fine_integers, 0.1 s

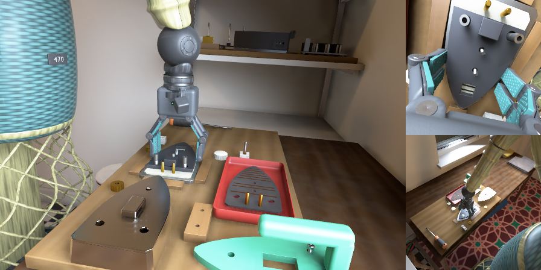R 561 -41 42, 1 2 -100, -98 -20 -1, 90. Camera 798 -593 280, -29 90 -31, 94 32 5
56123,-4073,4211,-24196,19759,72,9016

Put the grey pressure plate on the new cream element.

56167,-4189,3894,-24136,19712,3,10531
